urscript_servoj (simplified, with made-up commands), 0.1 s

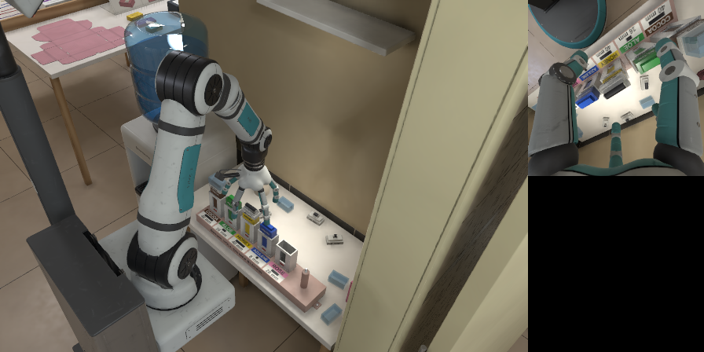R joints -21 18 125 4 36 13, 449 160 200, -1 3 -100, 100 10 -1, 133, tips 0 -75 150, 87 -28 146, 44 61 151, -43 60 151, -87 -28 146. Torso joints 785. Base. Camera -191 -551 1185, 51 53 -68, 74 -68 3
servoj([-0.3675, 0.3206, 2.1902, 0.0625, 0.6290, 0.2205])
rq_move(41)
set_thumb([0.000, -0.075, 0.150])
set_index([0.087, -0.028, 0.146])
set_middle([0.044, 0.061, 0.151])
set_ring([-0.043, 0.060, 0.151])
set_little([-0.087, -0.028, 0.146])
set_torso([0.785])
set_base([0.000, 0.000, 0.0000])

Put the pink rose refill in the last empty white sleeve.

rq_move(0)
set_thumb([0.000, -0.090, 0.147])
set_index([0.106, -0.034, 0.134])
set_middle([0.052, 0.073, 0.147])
set_ring([-0.053, 0.073, 0.147])
set_little([-0.106, -0.034, 0.135])
